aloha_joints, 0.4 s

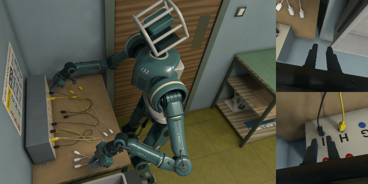R joints 24 33 -17 87 27 -62 14, 606 -339 93, 66 0 -75, 0 100 -1, 22. L joints -2 52 -7 128 30 -71 36, 454 318 162, 68 0 -73, 0 100 0, 22. Torso joints 460. Base. Camera 482 843 1176, -28 -65 -70, -94 32 8
[-0.027, 0.913, -0.130, 2.238, 0.524, -1.233, 0.623, 0.20, 0.427, 0.572, -0.298, 1.514, 0.479, -1.077, 0.245, 0.20, 0.460, 0.000, 0.000, 0.000]

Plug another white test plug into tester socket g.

[-0.026, 0.912, -0.131, 2.237, 0.524, -1.232, 0.622, 0.20, 0.359, 0.628, -0.336, 1.653, 0.652, -1.064, 0.073, 0.20, 0.460, 0.000, 0.000, 0.000]
